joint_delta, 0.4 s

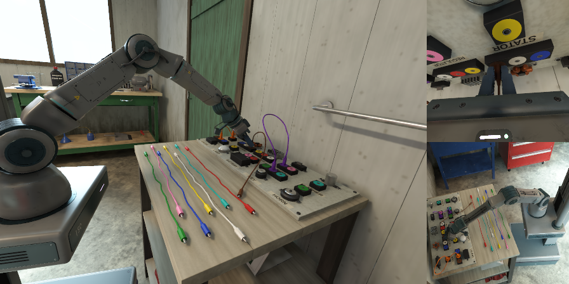R joints -34 47 -17 77 -15 21 41, 764 241 49, 65 -1 -76, 4 100 1, 11. Torso joints 388. Base. Camera 386 -521 318, 24 92 -31, 97 -23 7

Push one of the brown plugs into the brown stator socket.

R511492514493505522487489 B500500500
